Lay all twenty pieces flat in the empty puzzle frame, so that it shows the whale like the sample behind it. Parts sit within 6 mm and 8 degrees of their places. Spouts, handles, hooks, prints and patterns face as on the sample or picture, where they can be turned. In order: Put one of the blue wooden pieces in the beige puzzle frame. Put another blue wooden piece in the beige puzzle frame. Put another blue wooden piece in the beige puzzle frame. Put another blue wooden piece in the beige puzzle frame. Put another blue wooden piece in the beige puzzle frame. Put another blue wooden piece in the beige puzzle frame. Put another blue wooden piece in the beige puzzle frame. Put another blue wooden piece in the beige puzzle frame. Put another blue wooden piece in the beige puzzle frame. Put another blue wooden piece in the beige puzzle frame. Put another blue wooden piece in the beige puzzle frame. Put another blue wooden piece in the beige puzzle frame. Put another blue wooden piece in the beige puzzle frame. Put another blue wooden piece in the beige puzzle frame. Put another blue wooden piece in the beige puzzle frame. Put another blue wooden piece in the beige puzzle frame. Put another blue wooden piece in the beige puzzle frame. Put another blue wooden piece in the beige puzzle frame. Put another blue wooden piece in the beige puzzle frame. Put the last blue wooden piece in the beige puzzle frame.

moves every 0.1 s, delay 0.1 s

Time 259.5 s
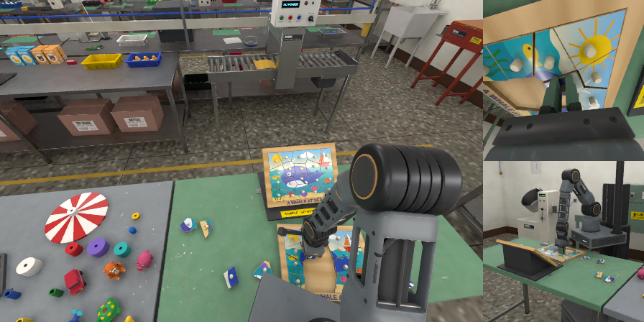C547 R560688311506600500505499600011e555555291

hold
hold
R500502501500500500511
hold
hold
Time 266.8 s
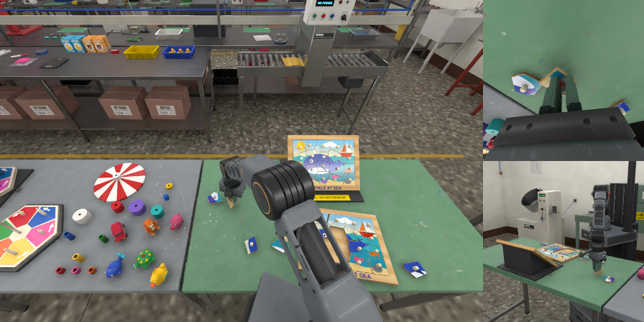C547 R493683363500600500594500465011e521579303

R540485472500486500500
R545494469499486499500
R547499468499486499500
R546500468500485500500
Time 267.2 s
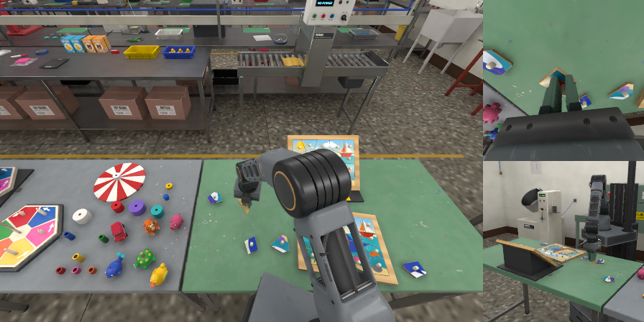C547 R509676351500600500599500485011e530564296

R546501467500485500500
R546501468500486499500
R546500468499486499500
R546500468499486500500
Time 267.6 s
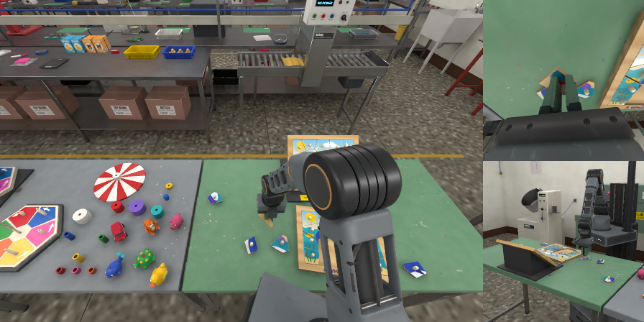C547 R529676337500600501600500507011e540556290

R546500468500486500500
R546500468500485499500
R546500468500485499500
R547501468500486499500
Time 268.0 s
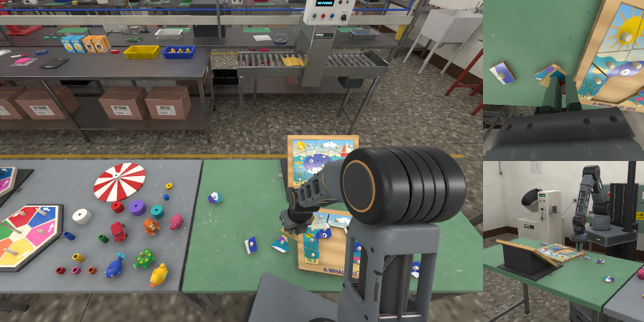C547 R549676323500600500596500529011e550550284

R547502468500486500500
R545504469499486500500
R537508475499486499500
R528511481500486499500
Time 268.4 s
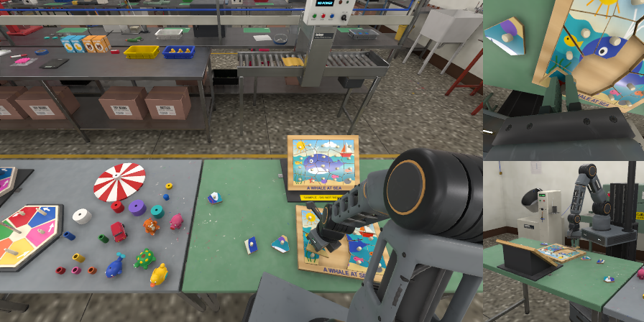C547 R569676309499600500587501549011e561547279

R516511489500489499500
R508509496500492499500
R503505500
R501501501500499500500
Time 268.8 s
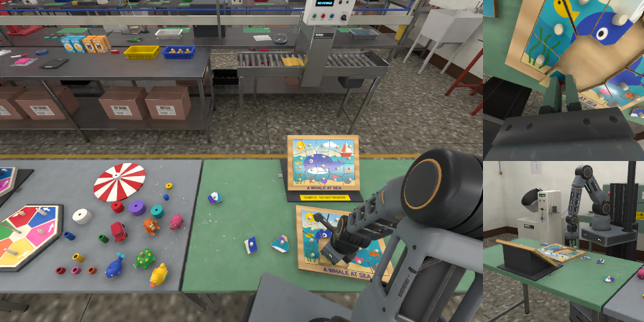C547 R577681303500600500578500563011e567550280

R500500500
hold
R500501500
R502506501
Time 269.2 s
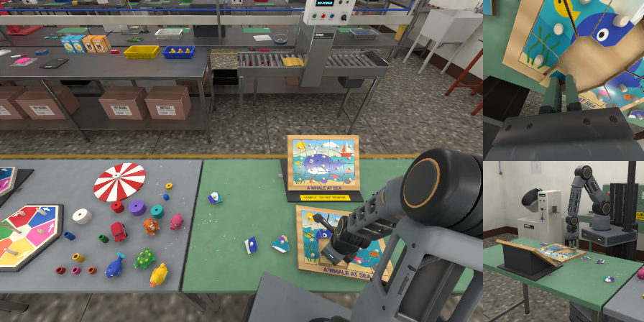C547 R577681303500600500577500564011e567550281

R504510501500499500500
R503510501
R501508500
R500506500
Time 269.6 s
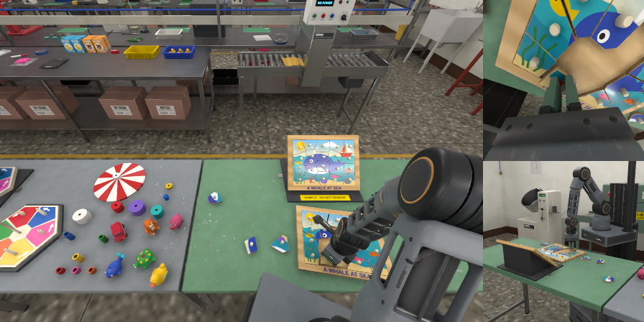C547 R578685304500600500577500564011e569552284

R500506500
R499505500
R498505499
R497505498
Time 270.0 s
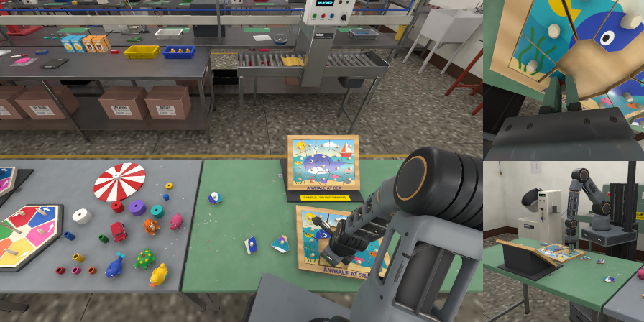C547 R578687304500600500577500564011e570554286

R498504499
hold
hold
R499502500500500500511
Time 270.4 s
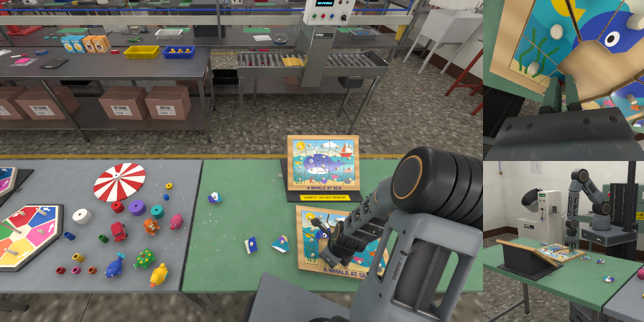C547 R577688303500600500577500564011e570555287

hold
hold
hold
hold
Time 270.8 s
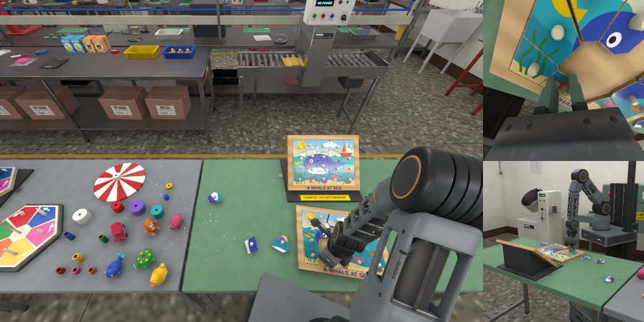C547 R577689303500600500577500564022e570556287

hold
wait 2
R501492500
R500485500500500500512
R495479501500499500500
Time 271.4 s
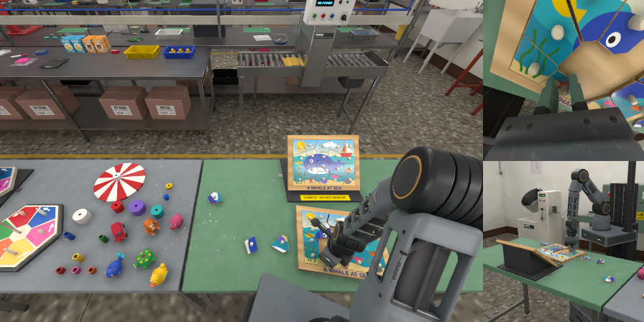C547 R577688303500600500577500564022e570555286

R488477504500498500500
R476479510500497500500
R464483516500497500500
R456490519500496501500
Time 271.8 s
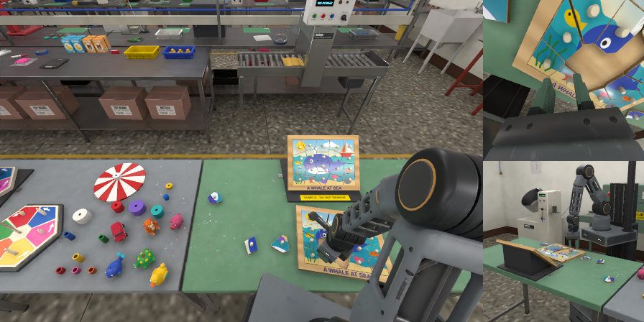C547 R572678306500600500575499566034e563548279

R453496520500496501500
R452501520500497500500
R453504520500497500500
R461507516500496501500
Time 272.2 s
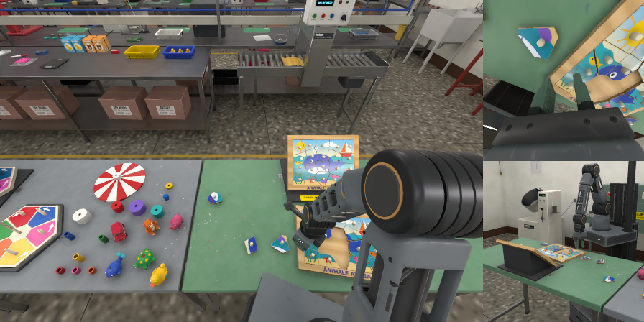C547 R552676314501600500571499570034e551548280

R471510512500496501500
R483510507500497501500
R492508504
R498504501
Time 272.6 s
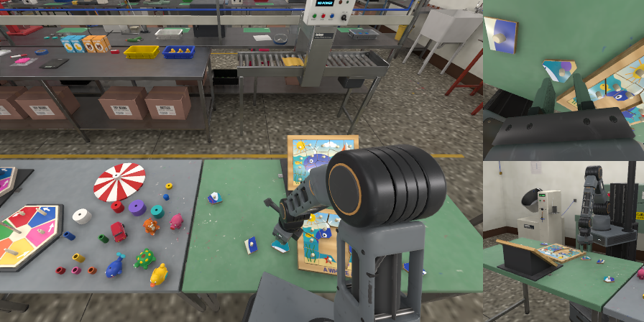C547 R539679319500600500567500574034e544551285

hold
R500500500
hold
R500501500500499500500
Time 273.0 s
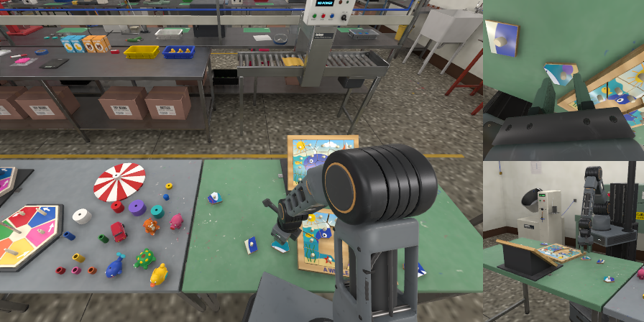C547 R538680320500600500567500574034e543552287

R500506499
R499512499
R499515499
R500516499
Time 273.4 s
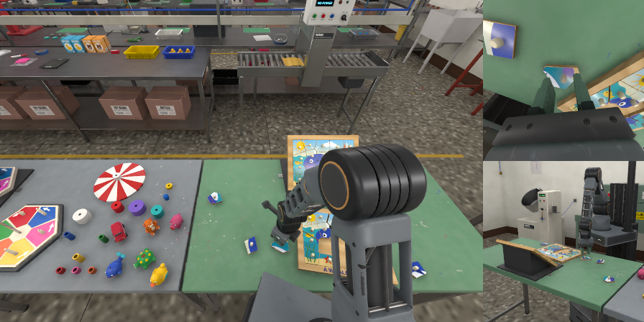C547 R538685319500600500567500575034e543555290

R500514499
R500512500500500500486
R500508500
R500505500
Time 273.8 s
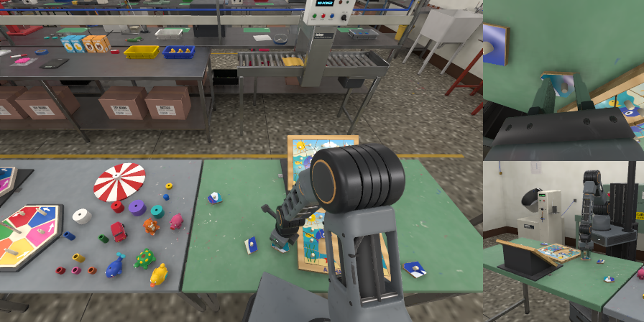C547 R538690319500600500567500575034e542558294

hold
hold
R500500500500500500476
hold
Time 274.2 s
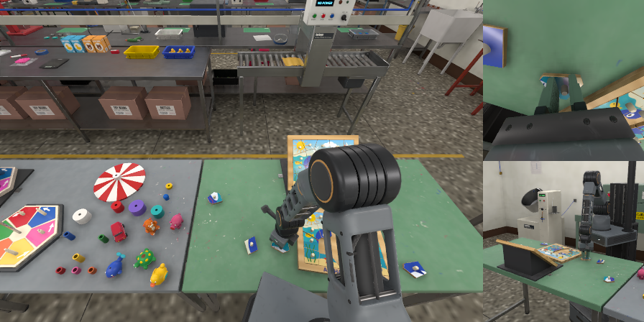C547 R538690319500600500567500575012e542559295

hold
hold
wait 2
R500494500
R501487500500502500500
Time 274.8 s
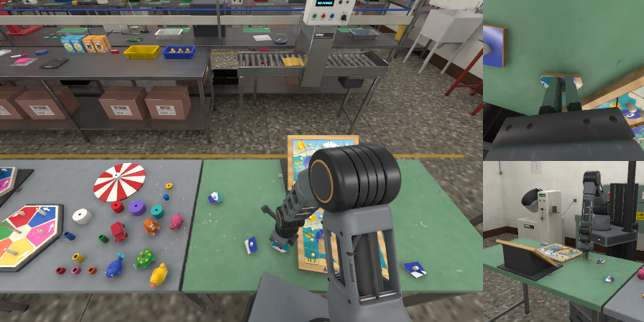C547 R538690319500600500567500575011e542559294

R502483499500509500500
R504483498500517500500
R510482497500526500500
R517480495500533500500
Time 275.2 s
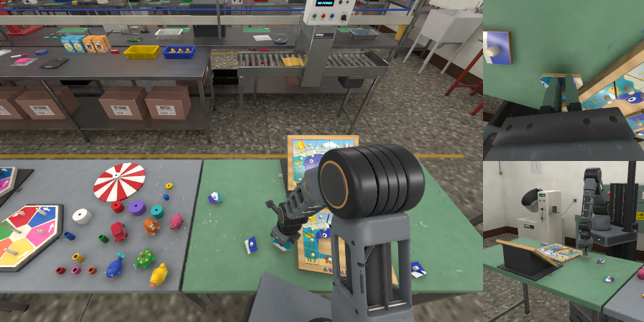C547 R539683319500600500579500561011e543554289

R523482493500536500500
R526487492499536500500
R529493492499536500500
R530496491500536500500
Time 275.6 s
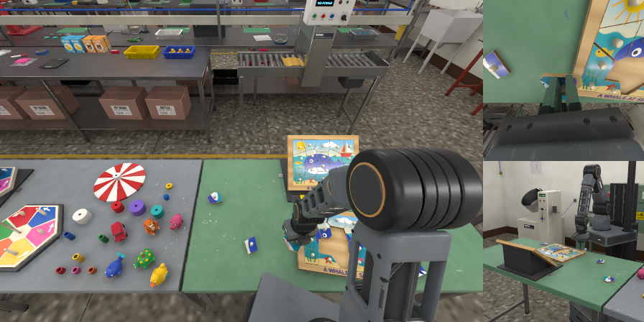C547 R550676316500600500599500511011e549549282

R530498491500536499500
R530500491500536499500
R530501491500536500500
R531500491500536500500
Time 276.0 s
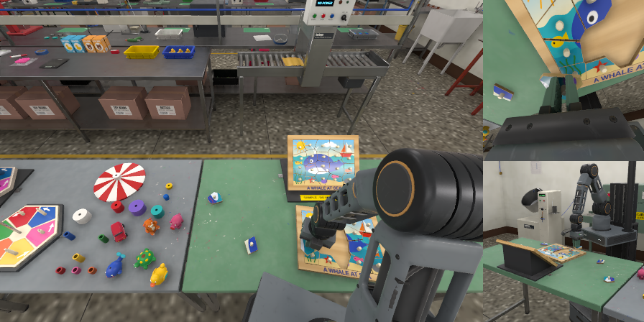C547 R563676312500600500591500458011e556547279

R530500491500536500500
R530500492500536499500
R530500492499536499500
R530501491499535500500
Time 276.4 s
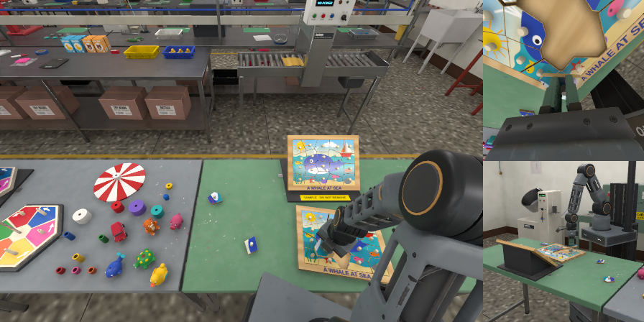C547 R576676308500600500555500416011e564547278

R530504491500536500500
R529507491500536500500
R523509494500536499500
R516510496500534499500
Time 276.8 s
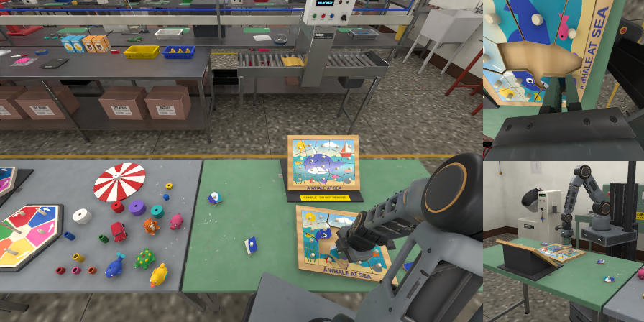C547 R589678304499600500503500400011e572549277

R508508497500527500500
R503506499500519500500
R501503500500510499500
hold
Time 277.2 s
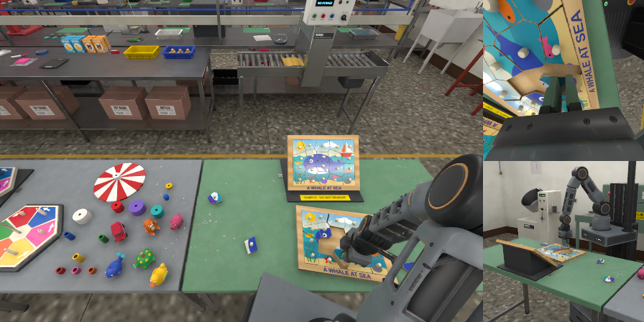C547 R592681303500600500467500406011e576551279

hold
hold
R500505500
R501510500
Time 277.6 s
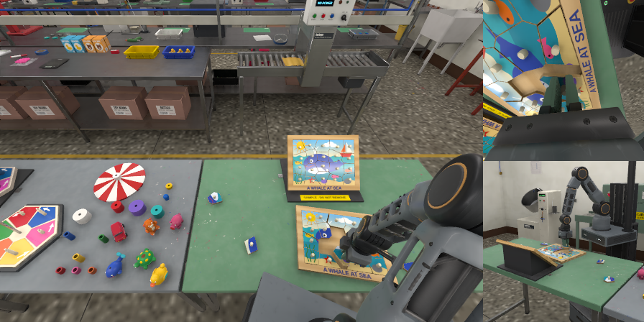C547 R592681303500600500466500406011e576551279

R501511500
R501508500
R500506500
R500506500
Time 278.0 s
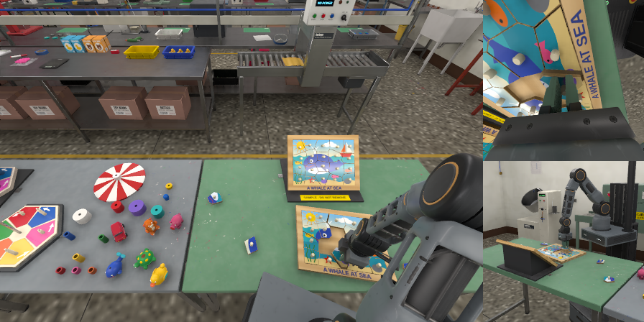C547 R592686303500600500466500406011e578554282

R501506498
R502505496
R501504497
R501503498
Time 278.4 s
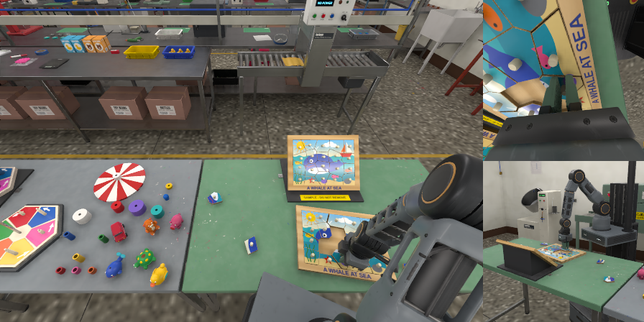C547 R593688302500600500467500406011e579556283

R501502499
hold
hold
R500501500500500500511
hold
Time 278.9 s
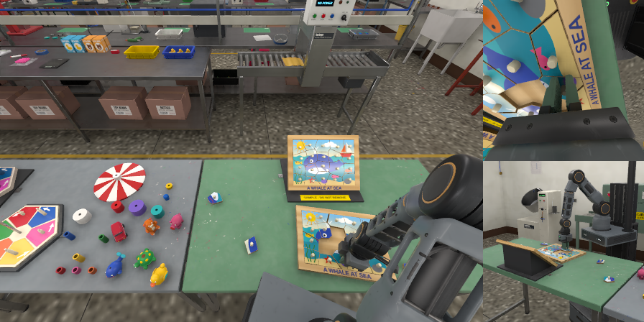C547 R593688302500600500467500406011e580556284

hold
R500501500
hold
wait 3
R500493500
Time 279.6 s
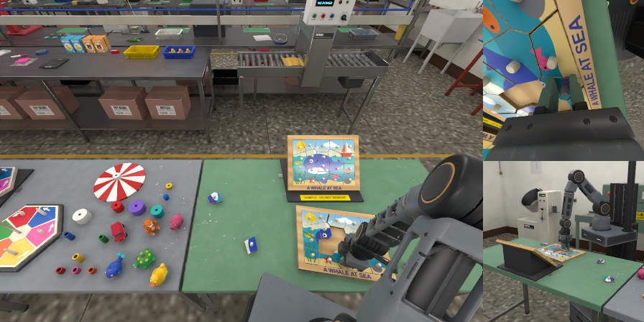C547 R593689302500600500467500406022e580557284

R499485500500499500512
R494479503500495500500
R488476507500489500500
R476478514500483500500
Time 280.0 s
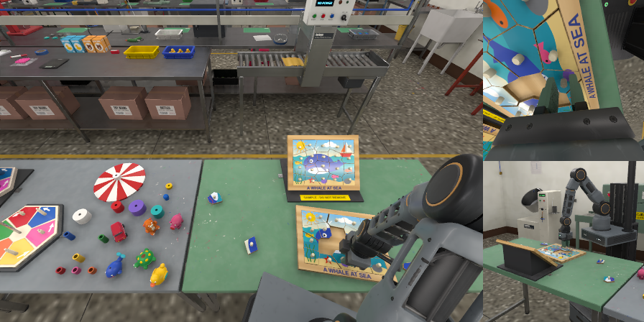C547 R592683303500600500469500405022e577553280

R464483519500479500500
R456490524500478500500
R453497526500478501500
R452500527500478501500
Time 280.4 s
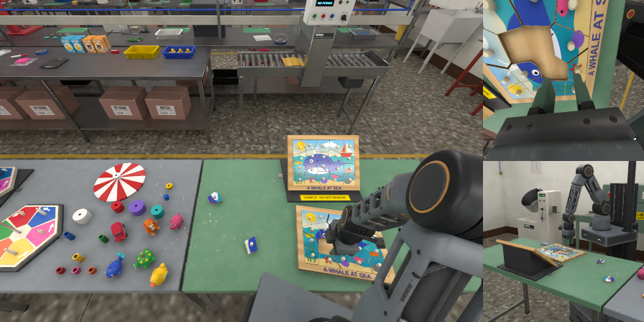C547 R578676310501600500498500400034e565548278

R451500527500477501500
R451500527500477501500
R452501527500477501500
R452501527500477500500
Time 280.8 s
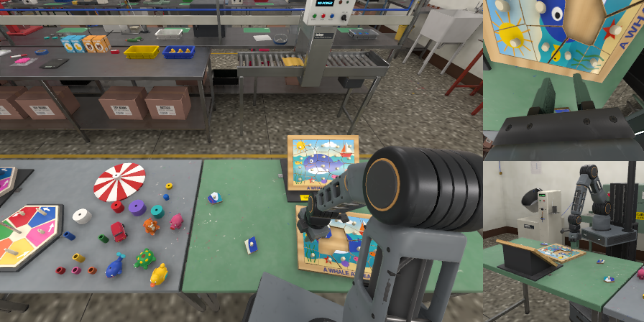C547 R557675322500600500532500405034e554550284

R451500527500477500500
R451500527500478501500
R451500527500478501500
R451501527500477501500
